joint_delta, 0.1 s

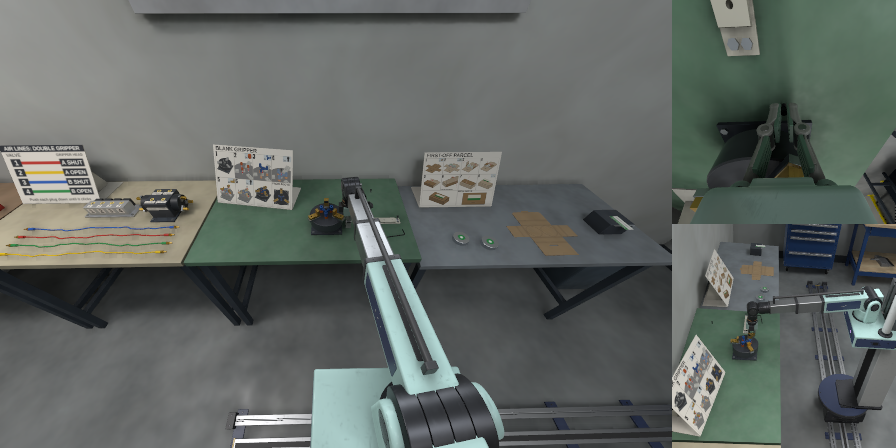R joints -8 85 137 138 0 -85 -83, 776 98 32, 0 0 -100, -100 -1 0, 8. Torso joints 691. Base. Head -1 47. Camera 35 169 821, 68 -1 -73, -2 -100 0

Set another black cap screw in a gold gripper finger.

R500511499499500489500497 B500500500 E501500
